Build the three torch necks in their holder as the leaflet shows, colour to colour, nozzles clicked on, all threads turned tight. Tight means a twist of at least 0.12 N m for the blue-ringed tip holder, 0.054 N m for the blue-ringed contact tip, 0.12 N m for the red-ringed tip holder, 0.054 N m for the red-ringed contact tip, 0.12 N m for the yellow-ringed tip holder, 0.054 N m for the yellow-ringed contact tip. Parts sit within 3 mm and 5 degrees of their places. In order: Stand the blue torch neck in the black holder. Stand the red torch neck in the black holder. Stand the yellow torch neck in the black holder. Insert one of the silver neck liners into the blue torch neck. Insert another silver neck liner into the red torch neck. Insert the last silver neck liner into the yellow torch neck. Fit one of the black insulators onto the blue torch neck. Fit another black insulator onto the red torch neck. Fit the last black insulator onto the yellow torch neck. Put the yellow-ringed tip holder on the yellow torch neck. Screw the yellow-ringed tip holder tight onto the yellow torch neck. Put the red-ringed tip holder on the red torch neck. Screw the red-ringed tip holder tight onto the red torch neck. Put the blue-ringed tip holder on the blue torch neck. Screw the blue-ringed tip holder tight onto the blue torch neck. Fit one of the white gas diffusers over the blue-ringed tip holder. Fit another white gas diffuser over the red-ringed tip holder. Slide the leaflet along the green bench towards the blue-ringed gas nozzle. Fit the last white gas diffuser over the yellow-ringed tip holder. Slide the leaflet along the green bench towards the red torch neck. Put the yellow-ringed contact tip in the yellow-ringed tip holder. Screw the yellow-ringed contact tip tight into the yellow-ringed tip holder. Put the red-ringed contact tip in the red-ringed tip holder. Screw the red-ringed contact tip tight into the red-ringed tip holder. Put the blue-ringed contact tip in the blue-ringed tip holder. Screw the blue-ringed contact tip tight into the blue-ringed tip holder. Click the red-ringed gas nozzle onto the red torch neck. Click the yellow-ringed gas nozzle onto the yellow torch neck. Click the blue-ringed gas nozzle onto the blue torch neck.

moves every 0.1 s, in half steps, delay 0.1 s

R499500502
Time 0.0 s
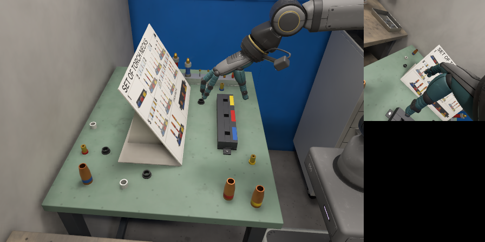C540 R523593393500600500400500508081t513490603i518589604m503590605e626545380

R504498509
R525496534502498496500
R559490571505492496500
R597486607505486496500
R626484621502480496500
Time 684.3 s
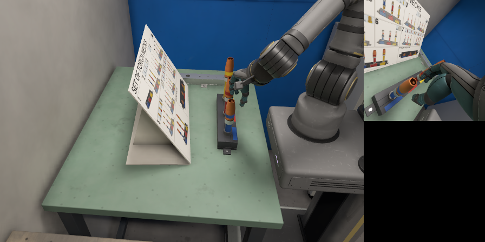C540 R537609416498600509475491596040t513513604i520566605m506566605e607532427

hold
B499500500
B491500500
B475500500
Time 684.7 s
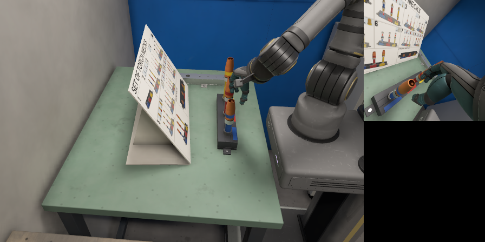C540 R537609416498600509475491596040t513513604i520566605m506566605e608532427

B459500500
B450500500
B449500500
R499500502 B457500500
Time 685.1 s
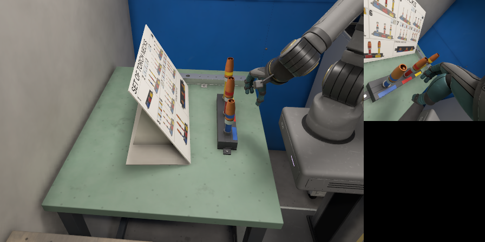C540 R556609414498600509475491596040t513513604i520566605m506566605e626532425

B472500500
B488497500
B498486500
B501470500
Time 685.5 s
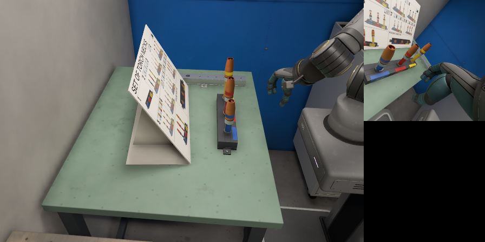C540 R564609414498600509475491596040t513513604i520566605m506566605e633532426

B501458500
B500456500
B500465500
B500482500
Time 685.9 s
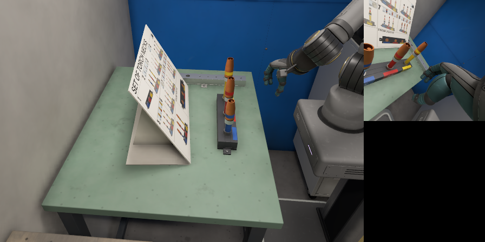C540 R565609431498600509475491596040t513513604i520566605m506566605e635532443

hold
hold
hold
hold
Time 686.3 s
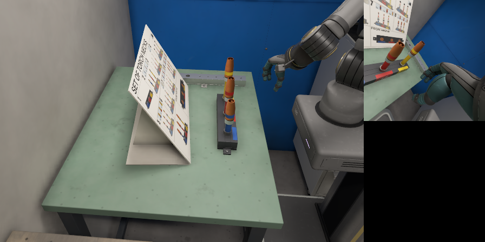C540 R565609432498600509475491596040t513513604i520566605m506566605e635532444

R486490497498488499500
R471482486498474499500
R450476475496450498500
R434480466496432500500
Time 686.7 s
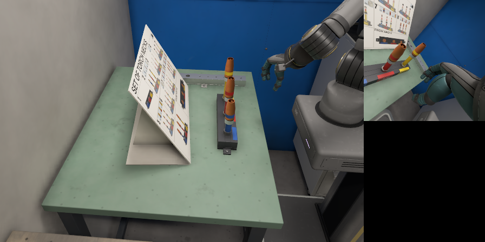C540 R561607431498600508463492593040t513513604i520566605m506566605e635533445

R422486460495414497500
R415490456493404496500e497506523
R415494456494402494500e489504521
R417498460495406497500e482502517
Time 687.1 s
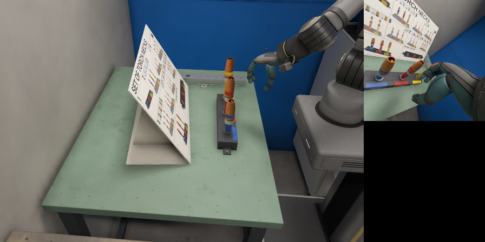C540 R550605424498600504427496568040t513513604i520566605m506566605e634533447

R426502464496416498500
R435506469496426498500
R445510472497440496500
R453512477496452498500
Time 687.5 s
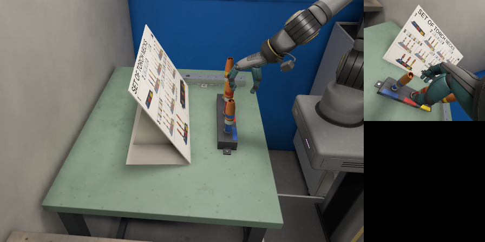C540 R537606418500600501403500524040t513513604i520566605m506566605e630533447

R466516484498468499500
R477518492
R490514497500492500500
R496510500
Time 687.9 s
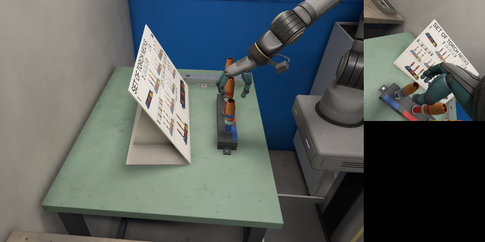C540 R533608415500600500401500510040t513513604i520566605m506566605e626532445

hold
hold
hold
R500518500
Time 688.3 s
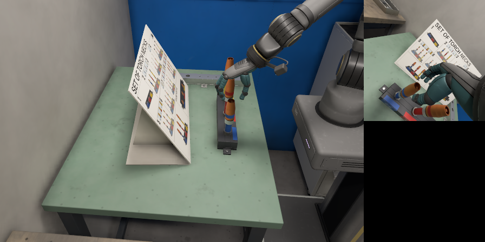C540 R533609415500600500400500509040t513513604i520566605m506566605e625532444

R500536500
R500550500
R498550499
R500542500
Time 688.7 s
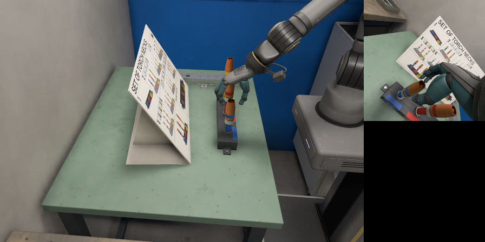C540 R533616415501600500400501509040t513513604i520566605m506566605e623531440

R500530500
R500518500
hold
R499502502
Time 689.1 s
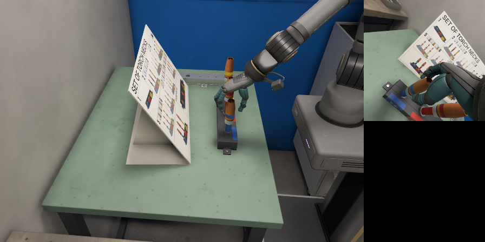C540 R533620415500600500400500509040t513513604i520566605m506566605e622530437

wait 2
Rt500505500i500495500m500495500
hold
Rt500505500i500495500
Rt500504500i500495500m500496500
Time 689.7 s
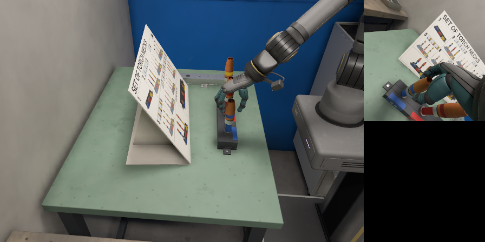C540 R533620415500600500400500509032t513517605i520562605m505562605e622530437

Rt500504500i500495500m500496500
Rt500504500i500495500m500496500
Rt500504500i500495500m500496500
Rt500499500i500499500m500496500
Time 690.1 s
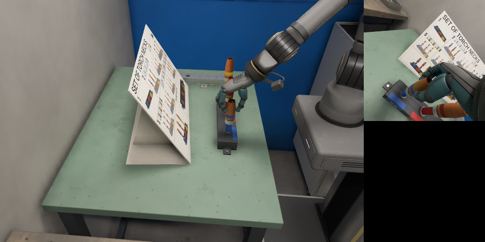C540 R533619415500600500400500509024t513520605i520556606m505557605e622530437

Rt500508498i499496499m500497499
Rt502525492i498488496m499490496
Rt505538482i497481493m499484492
Rt505540478i497479491m499481490
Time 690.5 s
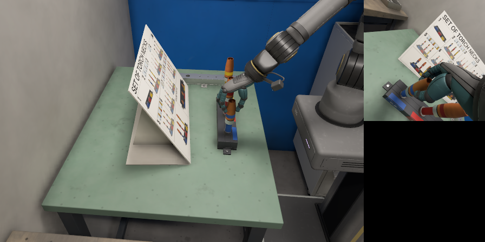C540 R533620415500600500400500509020t513523604i520555605m505556605e622530437

R499500502t505539479i497477491m499480490
R499502502
R499506502
R499510502t506536480m506476488
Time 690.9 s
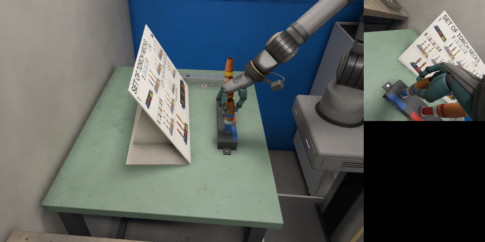C540 R533620415500600500400500509011t512528603i526548604m498556605e622530436

R499514502
R499518502i491484493m505475487
R499522502i490483492m504473486
R499524502t506536479i490485493m503476489
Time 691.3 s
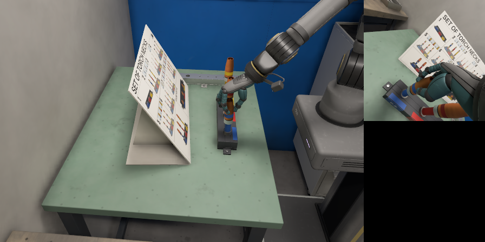C540 R533620415499600500400499509013t513528603i527549604m502558606e621530436

hold
R499524502499500497500
R501516507i496483492m500473487
R504502514t500523485i499487494m498477489
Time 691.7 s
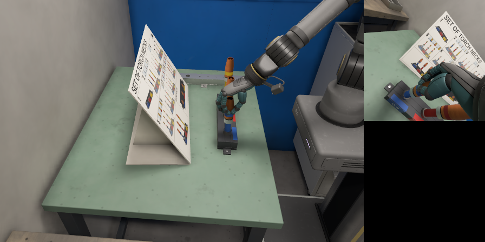C540 R532622413499600500400499509000t519543598i518545603m506550603e620530434

R507494513i498484493
R507492513t500521486i494485493m499482491
Rt500521486i494483492m500482491
Rt500521485i496480490m499482490
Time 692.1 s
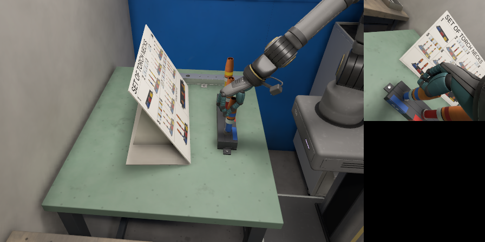C540 R532622414500600500400500508000t518545598i520548605m505548604e620530435

Rt500521485i495479490m498482490
Rt500521485m498481489
Ri495478489
Rt500521485
R508500511t500521486i495479490
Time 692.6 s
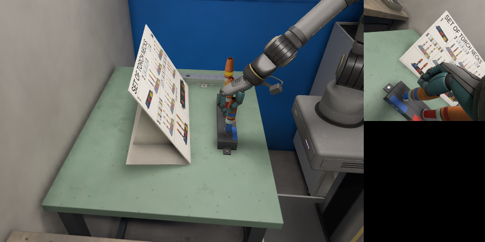C540 R532621414500600500400500509000t518545598i521548605m506547605e621530435

R506498506t498510494i496486494m498490493
R505496498t496487504i499503499m500506499
R505494491t495469506i501515500m500517500
R506494485t495465506i501516500m501519501
R502494483t494465503
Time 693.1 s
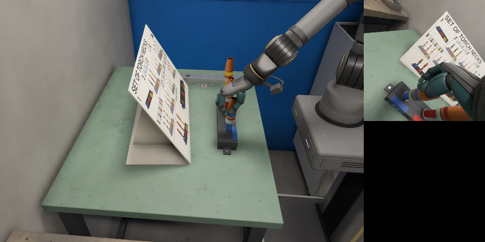C540 R533621412500600500400500509032t514519605i520562605m506564605e620530434

R500496484t496481500m500505501
R497496489t499497499
Rt501504500
Rt501506500
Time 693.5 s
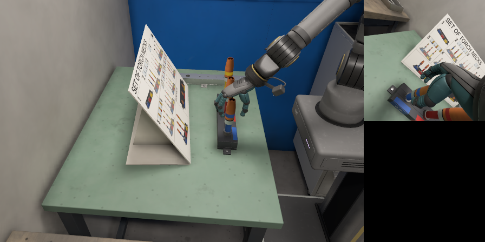C540 R532620410500600500400500509044t512509604i520566605m506566606e620530434

hold
hold
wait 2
R500500513
R500500525
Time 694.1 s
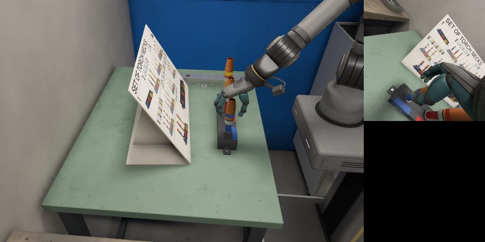C540 R532620410500600500400500509040t513513604i520566605m506566606e620530434

R501500532
R502500530
hold
R500500512
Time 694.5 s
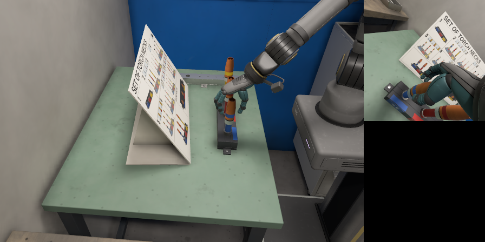C540 R533620415500600500400500509040t513513604i520566605m506566606e621530436

hold
hold
hold
hold
Rt500504500i500495500m500494499
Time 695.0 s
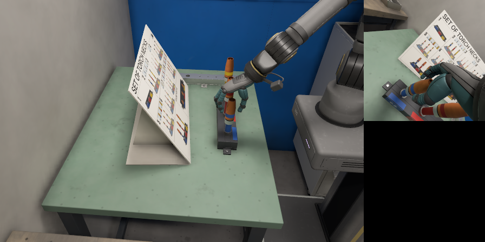C540 R533620415500600500400500509040t513513604i520566605m506566606e622530436

hold
Rt500504500i500495500m500494500
Rt500504500i500495500m500495500
Rt500504500i500495500m500495500
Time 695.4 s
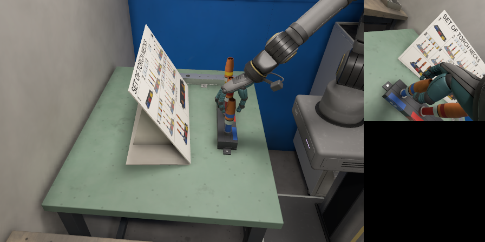C540 R533620415500600500400500509030t513517604i520560605m505559605e622530436

Rt500504500i500495500m500495500
Rt500504500i500495500m500495500
Rt500499500i500495500m500501500
Rt500502499i500499499m500499499
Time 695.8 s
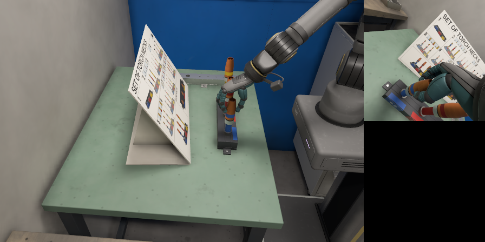C540 R533620415500600500400500509024t513518604i520554606m506556605e622530436

Rt501508499i499498499m500496499
Rt501512498i499497499m500495499
Rt500509499
Rt500509498i499495499m499495498
Rt500508498
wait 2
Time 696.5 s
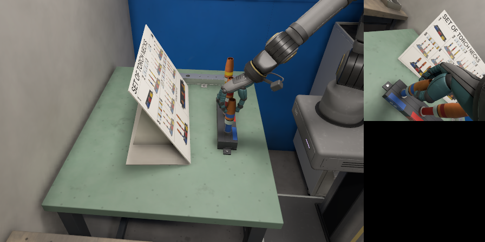C540 R533620415500600500400500509022t513520604i520555605m505555605e622530436

R499496502
R499494502
Re500502512
hold
Rt500511498m500495498
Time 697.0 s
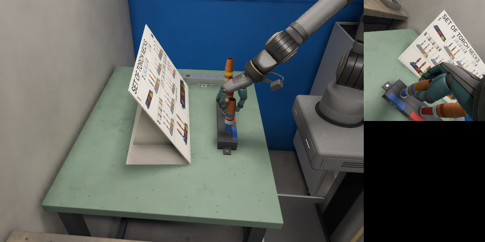C540 R533620415500600500400500509022t513520604i520555605m505555605e622530437

Rt500512497i500495498m500494498
Rt501513496i500494498
Rt501514496i499493498m500492497
Rt501514497
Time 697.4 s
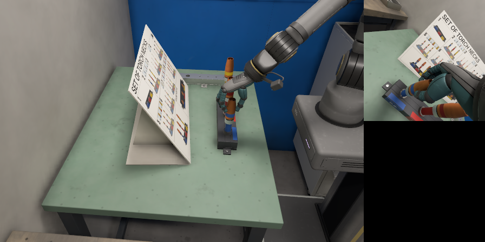C540 R533620415500600500400500509021t513521604i520554605m505555605e622530437

hold
R499500502
R499504502t501512497
R499506502t500510498i500495499m500494498
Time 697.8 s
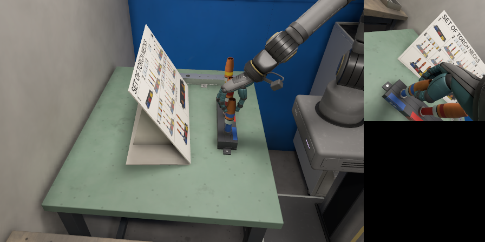C540 R533620415500600500400500509021t512521605i520554605m505555605e621530437

R499506502
hold
R499502502i499495499
Rt501512497i499494499m500493498
Rt501514496i499494498m500492497
Ri499493498
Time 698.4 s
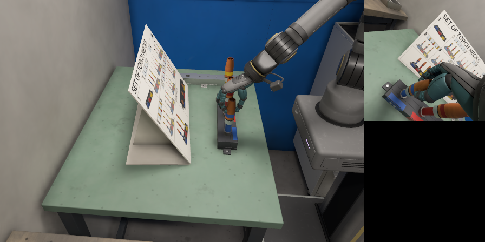C540 R533620415500600500400500509023t512519605i520554605m506555606e621530437

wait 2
Rt500507499i499497499m500496499
Rt500500501i499500500m500500501
Rt500499500i500501500m500501500
Rt500499500i500502500m500502500
Rt500499499i501502500m500502499
Rt500498500i500503500m500503500
Rt500492500i500510500m500509500
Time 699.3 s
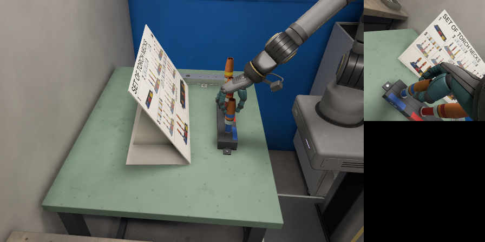C540 R533620415500600500400500509026t513518604i521556605m506557605e621530436

Rt500494500
Rt500497500
hold
hold
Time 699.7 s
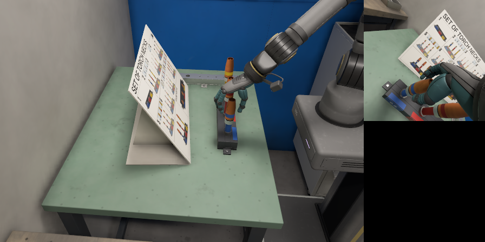C540 R533620415500600500400500509040t512513605i520566605m506566605e621530436

hold
R499488502
R499470502
R500442504
R500418512
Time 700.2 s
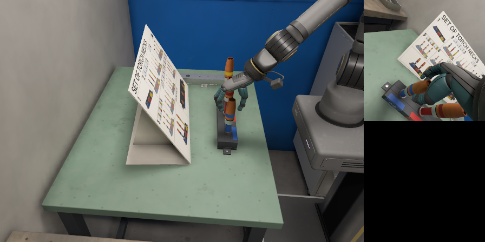C540 R533615416500600500400500509040t512513605i520566605m506566605e623531440

R503412531
R505422562e541524579
R507446583
R507468592
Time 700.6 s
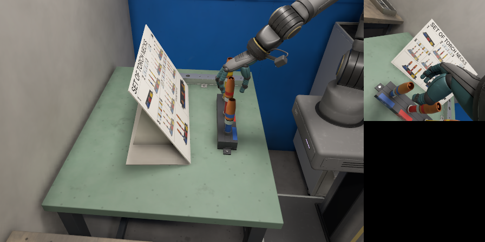C540 R534603425500600500400500509040t512513605i520566605m506566605e630534452

R506486585
R505496571
R504506552
R502512533
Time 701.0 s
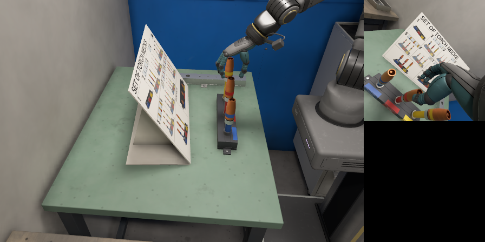C540 R535602436500600499400500509040t512513605i520566605m506566605e634537458

R499514518
R499510506
R499506502
hold
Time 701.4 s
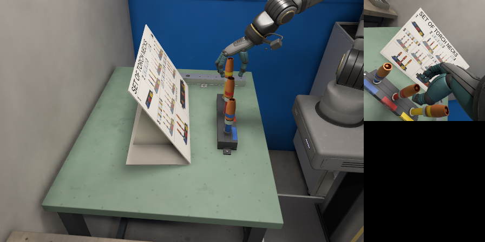C540 R535604438500600500400500509040t512513605i520566605m506566605e634537458

R499502502
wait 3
R498518499e496500500
R498536499e490494493
R499550497
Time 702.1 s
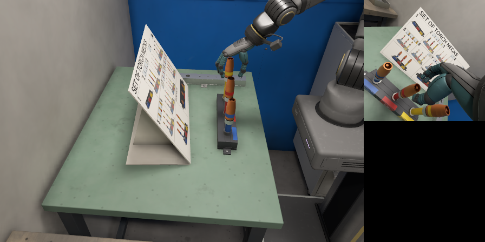C540 R535605438500600500400500509040t512513605i520566605m506566605e634537458

R501550498
R501544498
R500532500
R499520502
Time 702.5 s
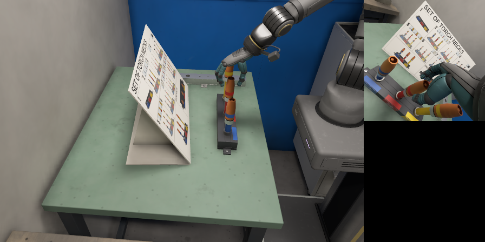C540 R535613437500600500400500509040t512513605i520566605m506566605e631535454

hold
R499504502
hold
hold
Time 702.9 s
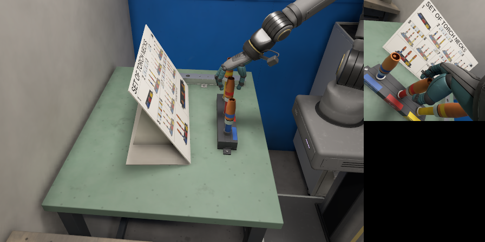C540 R535615437500600500400500509040t512513605i520566605m506566605e631535453

hold
Rt500506500i500495500m500495500
hold
Ri500495500m500495500
Rt500505500i500494500m500494500
Rt500505500i500494500m500494500
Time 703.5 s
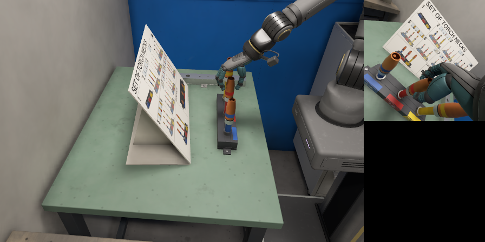C540 R535615437500600500400500509028t513519605i520560605m506560606e631535453

Ri500494500m500494500
Rt500500499i500494500m500499500
Rt500503499i499498499m499498499
Rt501510498i499497499m499496498
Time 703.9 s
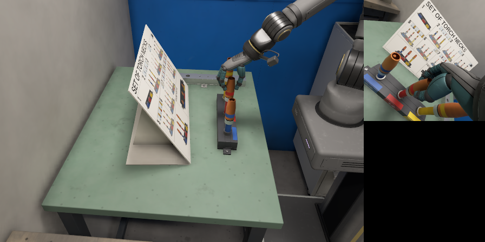C540 R535615437500600500400500509023t512520604i520555605m505556605e631535453

Rt501513497m500495498
Ri499496499
Rt501510498
R498498499i499495498m500494498
R498494499
hold
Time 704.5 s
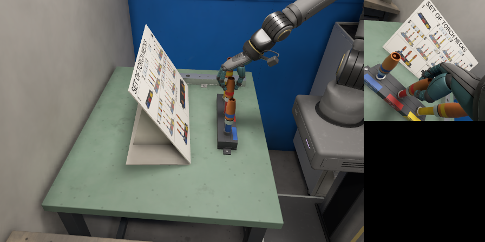C540 R535615437500600500400500509022t513521605i520555605m506556605e630535453

R499494502
Rt500512497m499494498
Rt500514497i499494499
Rt501515496m499493498
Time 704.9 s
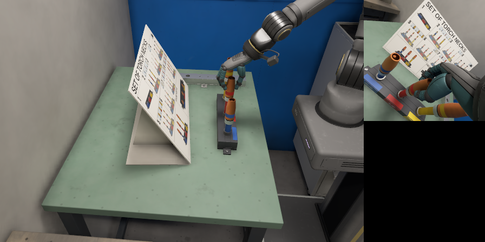C540 R535615437500600500400500509022t513521605i520555605m505556605e631535454

Rt501514496
Ri499493498
Rm500492497
hold
R500502500
